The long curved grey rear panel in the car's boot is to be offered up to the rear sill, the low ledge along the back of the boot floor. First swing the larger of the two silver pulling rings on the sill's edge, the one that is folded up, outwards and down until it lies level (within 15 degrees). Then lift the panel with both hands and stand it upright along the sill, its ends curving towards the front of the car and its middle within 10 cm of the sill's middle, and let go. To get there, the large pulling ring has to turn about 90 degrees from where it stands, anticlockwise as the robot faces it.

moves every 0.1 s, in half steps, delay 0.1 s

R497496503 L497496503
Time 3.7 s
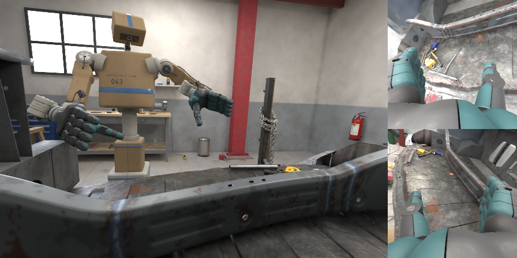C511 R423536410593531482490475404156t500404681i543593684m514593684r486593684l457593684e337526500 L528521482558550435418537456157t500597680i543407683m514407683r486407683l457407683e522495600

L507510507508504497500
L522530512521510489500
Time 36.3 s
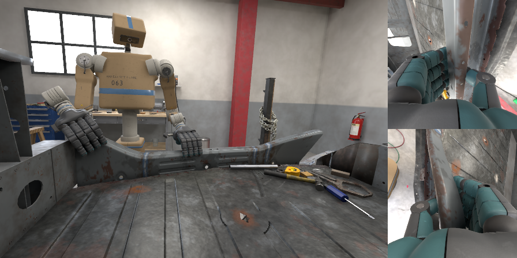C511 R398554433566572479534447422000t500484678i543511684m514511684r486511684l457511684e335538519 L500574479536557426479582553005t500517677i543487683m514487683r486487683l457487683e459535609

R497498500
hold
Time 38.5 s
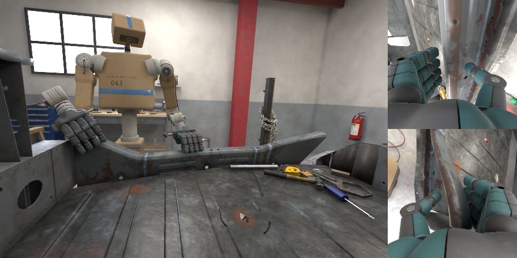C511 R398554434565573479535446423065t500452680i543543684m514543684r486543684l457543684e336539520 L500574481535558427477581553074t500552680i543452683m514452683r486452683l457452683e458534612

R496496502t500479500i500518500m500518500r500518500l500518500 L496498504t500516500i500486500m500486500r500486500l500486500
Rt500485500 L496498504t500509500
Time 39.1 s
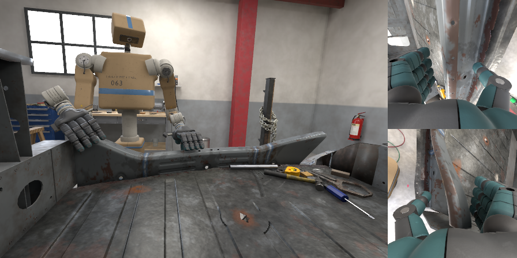C511 R397554434565573479535446423107t500431681i543564684m514564684r486564684l457564684e335539520 L499574482535558427477581553106t500568681i543436683m514436683r486436683l457436683e457534612

R497496503 L496498504
R496494504 L496496507
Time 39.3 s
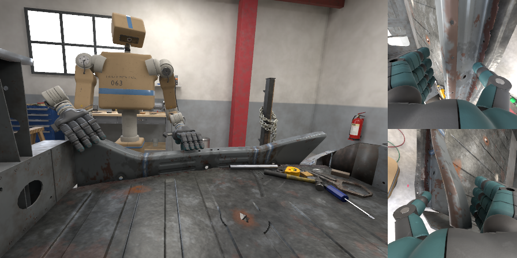C511 R397553434565573479535446423106t500432681i543564684m514564684r486564684l457564684e335539520 L499574483535558427477581553106t500568681i543436683m514436683r486436683l457436683e457534613

R488482508 L492486515
R481466512 L487476526
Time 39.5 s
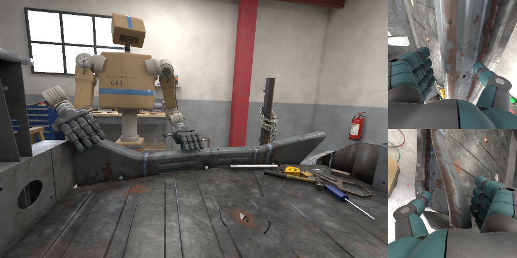C511 R397553434565573479535446423106t500432681i543564684m514564684r486564684l457564684e335539520 L499574483535558427477581554106t500568681i543436683m514436683r486436683l457436683e456533614

R472450515 L482468538
R468440520 L482460543
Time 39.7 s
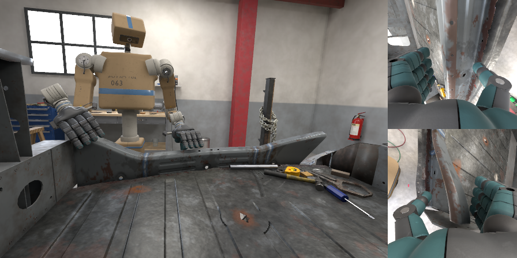C511 R395549435565573479535446423106t500432681i543564684m514564684r486564684l457564684e331538519 L497572487535558427477581554106t500568681i543436683m514436683r486436683l457436683e453531617

R466432526 L491448543
R468428533 L506442538
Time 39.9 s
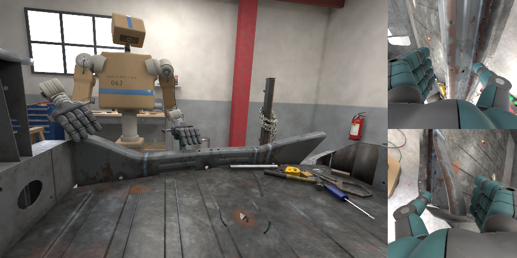C511 R391542437565573478535446423106t500432681i543564684m514564684r486564684l457564684e327538518 L495567491535558427477581553106t500568681i543436683m514436683r486436683l457436683e453528622

R472430540 L521438530
R476436541 L534436522
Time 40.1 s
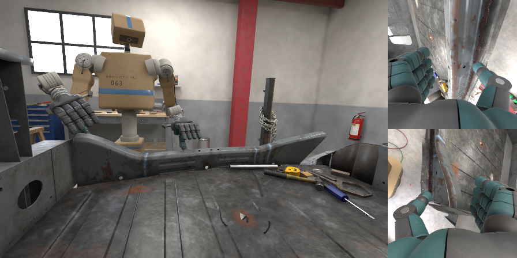C511 R387534441565573478535446423106t500432681i543564684m514564684r486564684l457564684e322536516 L496561495535558427477581553106t500568681i543436683m514436683r486436683l457436683e462524627

R482446538 L533442517
R487458529 L527456511
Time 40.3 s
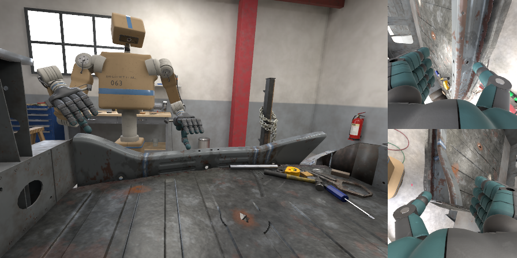C511 R385528445565573478535446423106t500432681i543564684m514564684r486564684l457564684e317535514 L500554498535559427477581554106t500568681i543436683m514436683r486436683l457436683e477517630

R491474516 L513472506
R495490506 L503488503
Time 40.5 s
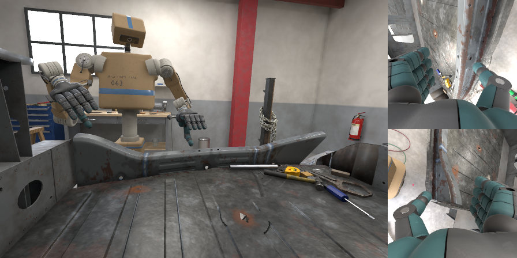C511 R384524448565573478535446423106t500432681i543564684m514564684r486564684l457564684e315534513 L503550499535559427476581554106t500568681i543436683m514436683r486436683l457436683e486512630

hold
R496498502
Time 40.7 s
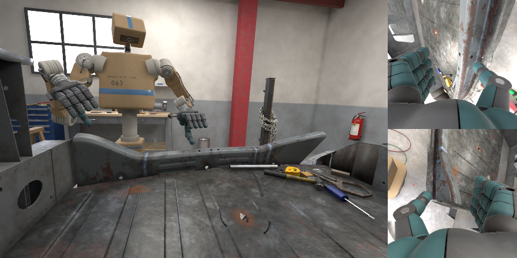C511 R384524448565573479535446423106t500432681i543564684m514564684r486564684l457564684e314534513 L504550499535559427477581554106t500568681i543436683m514436683r486436683l457436683e486512630

hold
hold
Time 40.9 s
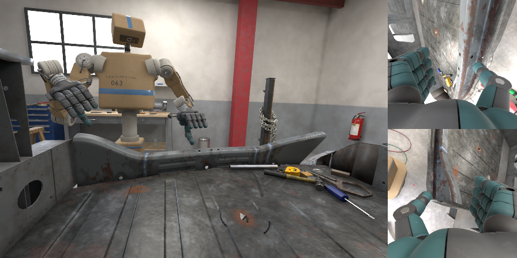C511 R383524448565573479535446423106t500432681i543564684m514564684r486564684l457564684e314534513 L503549499535558427477581554106t500568681i543436683m514436683r486436683l457436683e486512630

hold
hold
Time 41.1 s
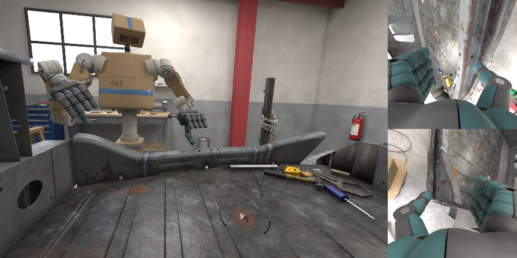C511 R384524448565573479535446423106t500432681i543564684m514564684r486564684l457564684e314534513 L504550499536558427477581554106t500568681i543436683m514436683r486436683l457436683e485512630

hold
hold
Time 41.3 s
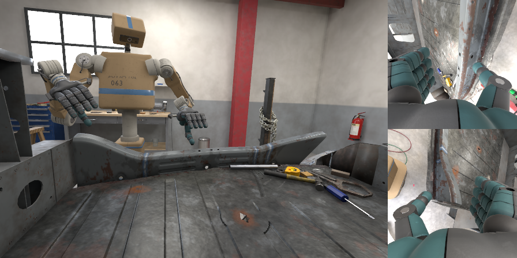C511 R384524448565573479535446423106t500432681i543564684m514564684r486564684l457564684e314534513 L504550499536558427477581554106t500568681i543436683m514436683r486436683l457436683e485512630

hold
hold
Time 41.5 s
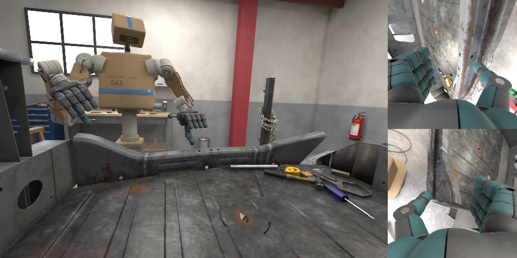C511 R384524448565573479535446423106t500432681i543564684m514564684r486564684l457564684e314534513 L504550499536558427477581554106t500568681i543436683m514436683r486436683l457436683e485512630

hold
hold
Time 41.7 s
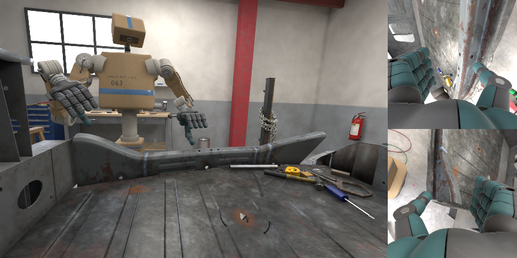C511 R384524448565573479535446423106t500432681i543564684m514564684r486564684l457564684e314534513 L504550499536558427477581554106t500568681i543436683m514436683r486436683l457436683e485512630

done
